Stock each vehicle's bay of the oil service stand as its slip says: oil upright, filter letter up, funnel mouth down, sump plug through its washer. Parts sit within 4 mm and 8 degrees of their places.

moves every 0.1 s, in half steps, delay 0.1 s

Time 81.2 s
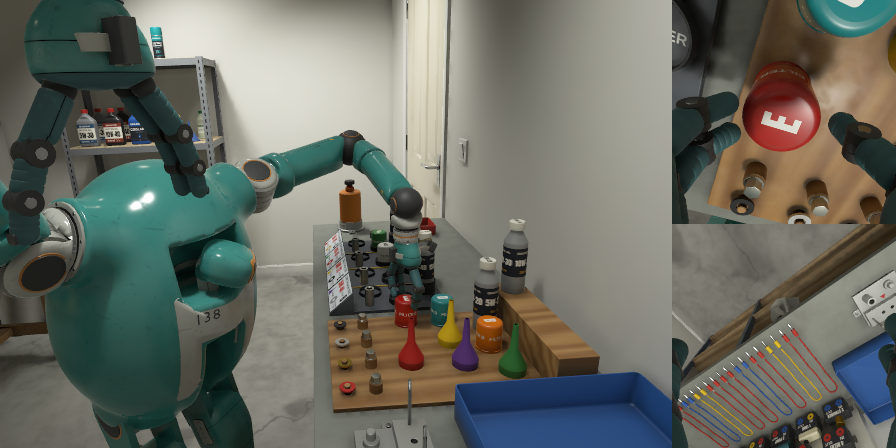C517 R456521338500600501550499586126t500425646i512574647m488574647e389491355 L538624496500600500537500407059t500539646i512462647m488462647e509542560

L500514500
hold
hold
hold
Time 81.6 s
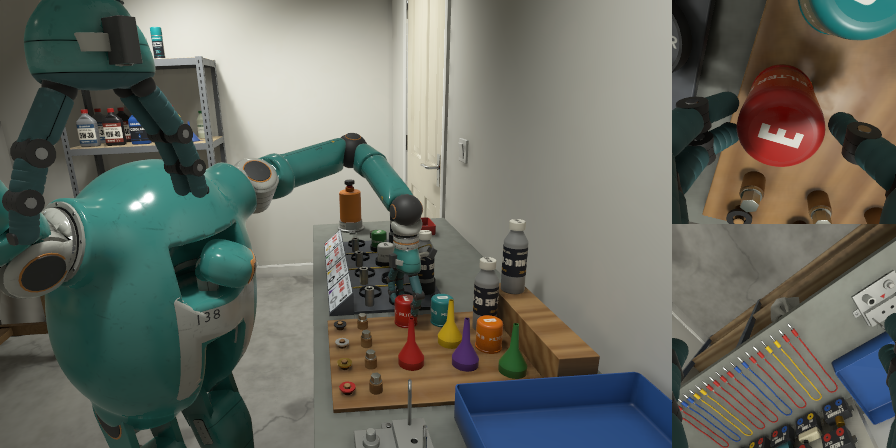C517 R456521338500600501550499586126t500425646i512574647m488574647e389491355 L538627496500600500537500407059t500539646i512462647m488462647e509543559

Lt500495500i500505500m500505500
hold
Lt500495500i500505500m500505500
Lt500495500i500505500m500505500
Lt500495500i500505500m500505500
Lt500497499i500502499m500502499
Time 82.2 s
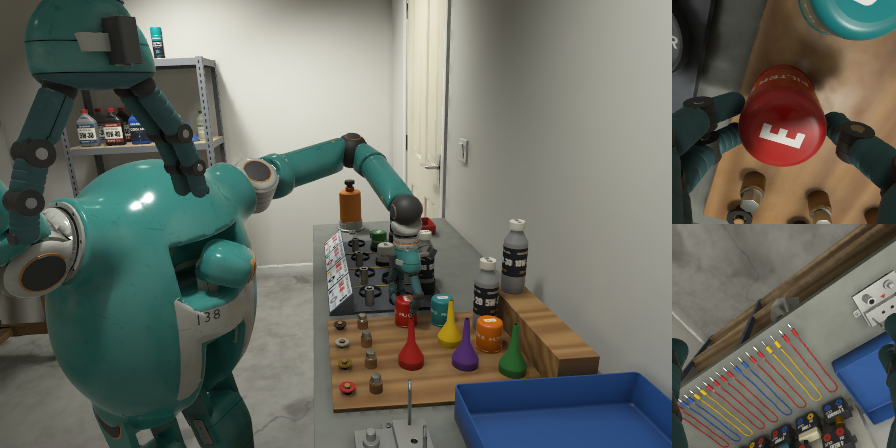C517 R456521338500600501550499586126t500425646i512574647m488574647e389491355 L538627496501600500537500407049t500534646i512467647m488468647e509543559

Lt500493498i500505499m500505499
Lt500487497i500509498m500509498
L498488506t500486497i500511498m500510498
L499468518t500486497m500511498
L501456544500502500500i500512498
L499460574500506500500
